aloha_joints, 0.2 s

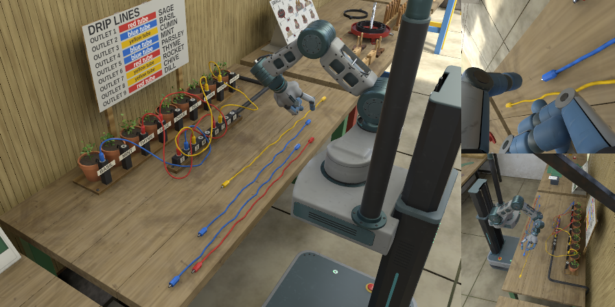R joints 95 -100 46 94 59 50 -46, 366 -342 70, -33 -58 -75, 91 1 -41, 24, tips 0 -42 158, -17 0 123, 0 2 148, 23 0 94. Torso joints 547. Base. Camera -217 1057 916, 45 -68 -58, -84 -54 -1
[1.655, -1.750, 0.803, 1.647, 1.024, 0.878, -0.806, 0.15, 0.000, -0.042, 0.158, -0.017, 0.000, 0.123, 0.000, 0.002, 0.148, 0.023, 0.000, 0.094, 0.547, 0.000, 0.000, 0.000]

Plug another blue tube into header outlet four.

[1.666, -1.756, 0.831, 1.646, 0.985, 0.861, -0.765, 0.15, 0.000, -0.042, 0.158, -0.024, 0.000, 0.113, 0.000, 0.002, 0.148, 0.024, 0.000, 0.098, 0.548, 0.000, 0.000, 0.000]
